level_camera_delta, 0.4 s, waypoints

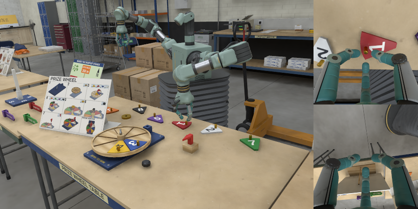R -283 274 2119, 0 100 0, 13 0 -99, 30, tips 0 -23 147, 20 12 147, -20 12 147. L 120 549 1258, 7 99 10, -98 5 19, 29, tips 0 23 146, 20 -11 146, -19 -11 147. Base. Camera 1404, -2 35 94, 100 6 0

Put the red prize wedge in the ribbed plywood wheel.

R500500500500500500501t500500500i500500500m500500500 L501524501500499500477t500488501i490506500m510506500 B500500500
